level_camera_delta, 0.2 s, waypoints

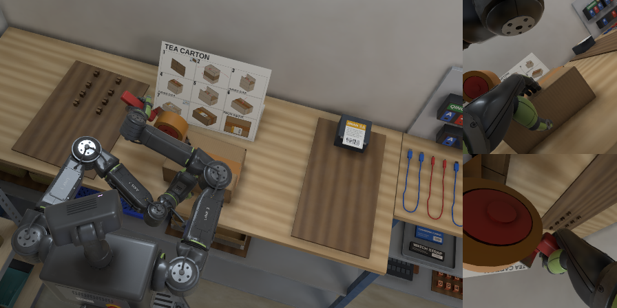R -177 1323 1014, 38 4 92, -47 87 16, 0, tips 0 51 116, 19 31 78, 5 41 79, -9 28 77, -19 28 76. L -15 1492 780, 34 79 51, -45 62 -65, 74, tips 15 -3 125, 21 -91 125, 4 -93 125, -12 -91 121, -27 -93 108. Base. Camera 1582, 6 85 52, 100 -7 0

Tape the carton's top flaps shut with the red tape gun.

R473509510500500497500t504512495i499500494m500497493r500499494l503499496 L498515499495500504485t499500500i501512500m501523498r500500500l500500500 B500500500
